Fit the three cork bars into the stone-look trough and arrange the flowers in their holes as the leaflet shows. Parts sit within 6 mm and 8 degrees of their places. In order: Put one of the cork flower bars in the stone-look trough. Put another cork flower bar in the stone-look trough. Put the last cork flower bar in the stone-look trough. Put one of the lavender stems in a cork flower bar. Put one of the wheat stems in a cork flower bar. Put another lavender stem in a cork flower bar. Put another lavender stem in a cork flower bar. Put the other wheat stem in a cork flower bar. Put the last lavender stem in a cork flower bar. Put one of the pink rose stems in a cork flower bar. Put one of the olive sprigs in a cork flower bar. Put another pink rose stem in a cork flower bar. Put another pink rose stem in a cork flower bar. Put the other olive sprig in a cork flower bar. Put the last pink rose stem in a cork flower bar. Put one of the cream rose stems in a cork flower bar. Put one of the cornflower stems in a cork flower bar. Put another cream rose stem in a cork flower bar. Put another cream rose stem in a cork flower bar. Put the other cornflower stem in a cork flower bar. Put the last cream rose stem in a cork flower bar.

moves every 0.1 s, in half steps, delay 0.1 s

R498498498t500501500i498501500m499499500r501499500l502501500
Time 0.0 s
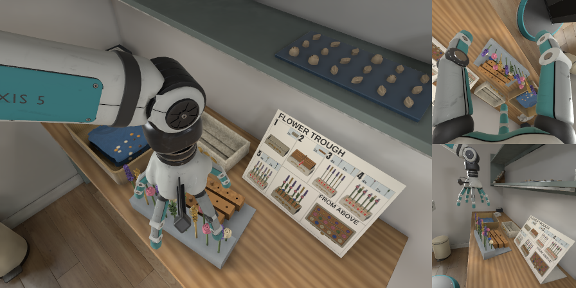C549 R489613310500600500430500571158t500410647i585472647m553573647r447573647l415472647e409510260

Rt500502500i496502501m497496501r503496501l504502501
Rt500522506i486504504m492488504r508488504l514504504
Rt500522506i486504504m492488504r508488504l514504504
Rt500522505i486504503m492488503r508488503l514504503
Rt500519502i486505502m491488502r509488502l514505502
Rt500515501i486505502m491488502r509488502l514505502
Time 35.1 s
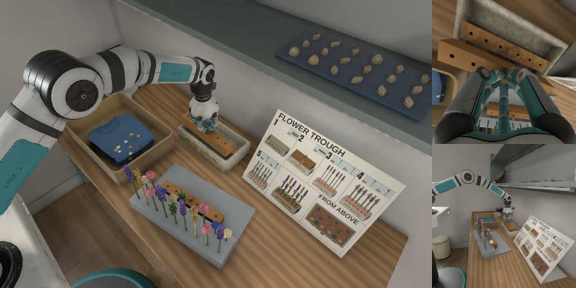C549 R495677423505600506529505404009t500488645i512496647m507510646r493510646l489496647e436572343

hold
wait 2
R500498498
R500500498500498500500l519507488
R500502498500496500500
R500502498
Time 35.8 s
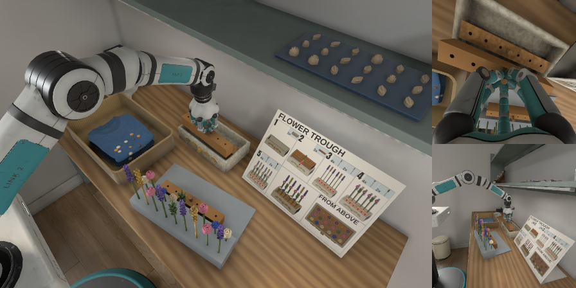C549 R495677423505600506531505405009t500488645i512496647m507510646r493510646l489497647e436573344

R500502498500498500500
R500504498
R500504498
R500506498
R500508498
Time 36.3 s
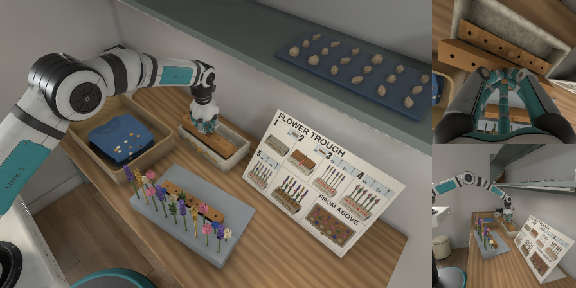C549 R495679423505600506532504405009t500488645i512496647m507510646r493510646l489497647e437574344

R500508498
R501508496
R499508496
R499508496
R498508498
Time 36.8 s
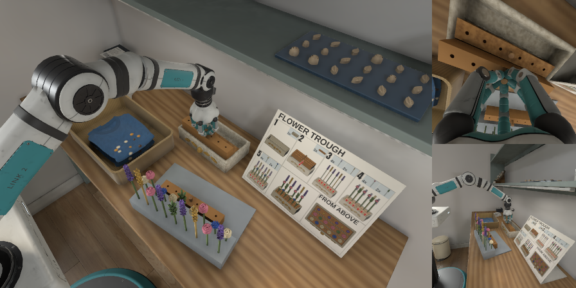C549 R495682423505600506531504405009t500488645i512496647m507510646r493510646l489497647e437576345

R498508498
R501506496
R501506496
R499508496
R499508496
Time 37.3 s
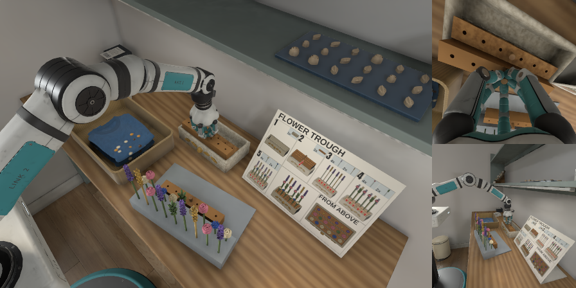C549 R495685423505600506531504405009t500488645i512496647m507510646r493510646l489497647e437577345

R499508496
R499508496
R498508498
R500506498
R500506498
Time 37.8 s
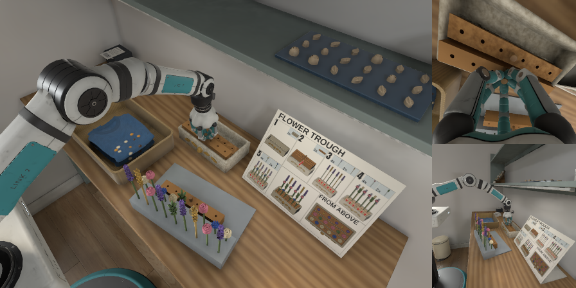C549 R494688423505600506531504405009t500488645i512496647m507510646r493510646l489497647e438578346

R501508496
R501508496
R501508496
R500506498t499510494i481506487r510487490l519507487
R498508498
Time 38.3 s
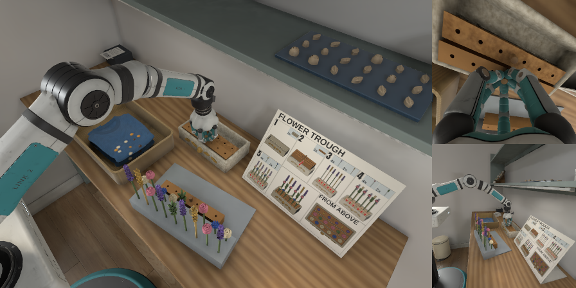C549 R495691423505600506531504405009t500488645i512496647m507510646r493510646l489497647e438579346

R498508498
R500506498
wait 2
Rt500508496i485505491m492488492r508490493l515505490
R499502496t500503499i495502497m497496498r503497498l505502497
Rt500499500i501500500m500501500r500501500l499500500
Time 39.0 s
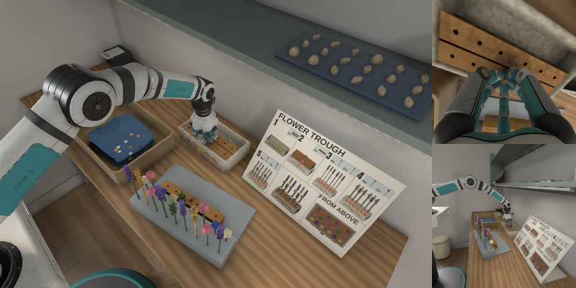C549 R495693423505600506531504405009t500488646i512496647m508511647r493510646l489496647e438581347

hold
Rm500500499r499500500
Rt500499499i500500499m500500499r499500499l499500499
Rt500497500i502499500m502502500r498502500l497499500
Rt500495500i504498500m503504500r497504500l495498500
Rt500497500i504499499l495498500
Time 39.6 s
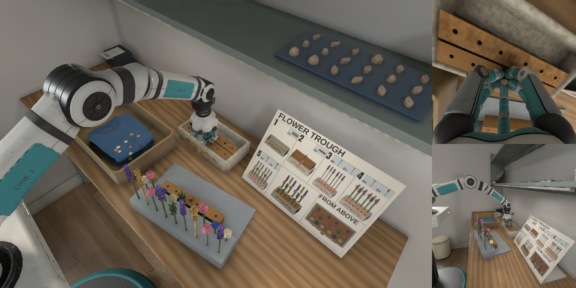C549 R495693423505600506531504405015t500484646i515495647m509513646r492512645l486496646e438581347

Rt500499500i502499500m501502500r496505501l495498501
R501494496t500501500i501500500
R501478496r496505502
R499462496r496505502l499500501
R499452496t500499500i502499500r499501501l499500500
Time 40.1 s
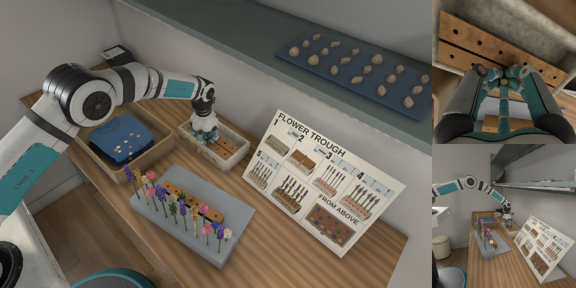C549 R495690423505600506531504405021t500483646i517495647m511515646r488516646l481494647e438578346

R499450492t500498501r501499500l500500499
R496452469495504503500
R492452442493510505500m501500500
R487456419489514507500
R486462403487516508500
